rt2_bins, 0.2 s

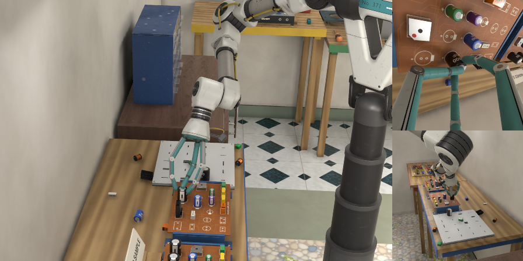R 479 -294 68, 52 25 -82, 71 39 58, 17, tips 0 7 193, 18 5 204, -18 3 204. Base. Camera 1498 844 1033, -61 -65 -45, -74 67 2

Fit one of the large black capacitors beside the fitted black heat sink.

0 128 128 128 128 128 128 252 128 128 128 128 128 128 128 128 128 128 128 128
